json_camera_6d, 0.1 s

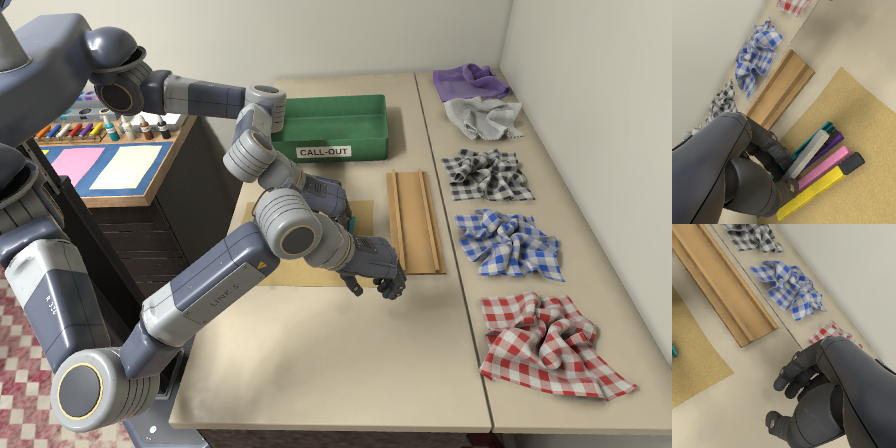R 54 101 689, 7 71 70, 92 -31 23, 21, tips 15 29 124, 21 65 125, 4 65 125, -13 66 122, -27 68 109. L -12 5 849, 9 50 86, -99 -1 12, 4, tips 15 -38 124, 20 -58 125, 4 -56 126, -13 -51 122, -28 -53 109. Base. Camera 641, -7 -72 -70
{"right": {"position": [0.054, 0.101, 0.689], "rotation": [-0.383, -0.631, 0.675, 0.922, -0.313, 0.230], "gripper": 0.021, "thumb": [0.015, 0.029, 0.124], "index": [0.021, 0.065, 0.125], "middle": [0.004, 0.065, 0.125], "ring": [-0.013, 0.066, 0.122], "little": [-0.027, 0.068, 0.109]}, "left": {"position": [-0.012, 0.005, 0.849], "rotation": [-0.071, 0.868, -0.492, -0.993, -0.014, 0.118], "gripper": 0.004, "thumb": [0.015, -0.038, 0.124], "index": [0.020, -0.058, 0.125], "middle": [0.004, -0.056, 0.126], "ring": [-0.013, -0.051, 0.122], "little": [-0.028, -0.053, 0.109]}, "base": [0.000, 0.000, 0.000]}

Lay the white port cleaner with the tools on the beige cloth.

{"right": {"position": [0.054, 0.101, 0.689], "rotation": [-0.383, -0.631, 0.675, 0.921, -0.313, 0.230], "gripper": 0.022, "thumb": [0.015, 0.028, 0.124], "index": [0.021, 0.065, 0.125], "middle": [0.004, 0.065, 0.125], "ring": [-0.013, 0.066, 0.122], "little": [-0.027, 0.068, 0.109]}, "left": {"position": [-0.012, 0.006, 0.850], "rotation": [-0.088, 0.868, -0.489, -0.991, -0.027, 0.129], "gripper": 0.000, "thumb": [0.014, -0.051, 0.119], "index": [0.021, -0.051, 0.123], "middle": [0.004, -0.050, 0.124], "ring": [-0.013, -0.051, 0.122], "little": [-0.028, -0.053, 0.109]}, "base": [0.000, 0.000, 0.000]}
